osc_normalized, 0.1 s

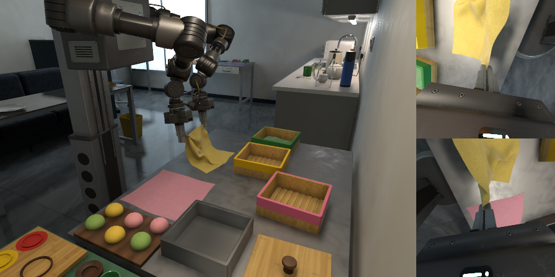R 334 -37 130, 16 -13 -98, 97 -18 18, 2. L 371 170 129, 16 -13 -98, -97 18 -18, 2. Base. Camera 711 -993 548, -25 89 -38, 96 26 -1

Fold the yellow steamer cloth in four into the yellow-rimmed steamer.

[-0.003, 0.001, -0.005, 0.000, 0.000, 0.000, 1.00, -0.005, 0.000, -0.002, 0.001, 0.005, 0.000, 0.99, 0.000, 0.000, 0.000]
